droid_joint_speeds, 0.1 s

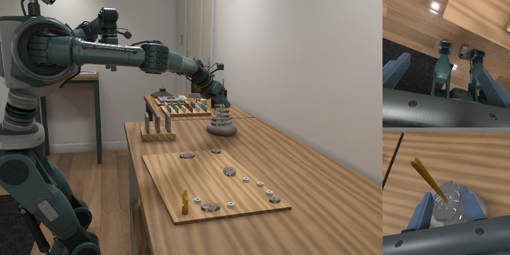R joints 86 22 -98 69 -125 47 52, 706 -100 121, 70 13 -71, 19 -98 0, 43. L joints 101 51 -75 131 -69 103 -97, 309 170 251, 0 0 -100, 0 -100 0, 110. Torso joints 414. Base. Camera 19 -1359 387, 39 89 -25, 92 -39 2

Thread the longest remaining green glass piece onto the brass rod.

[0.01, 0.00, 0.01, 0.01, 0.04, 0.03, -0.02, 0.72, 0.00, 0.00, 0.00, 0.00, 0.00, 0.00, 0.00, 0.00, -0.001, 0.000, 0.000, 0.00]
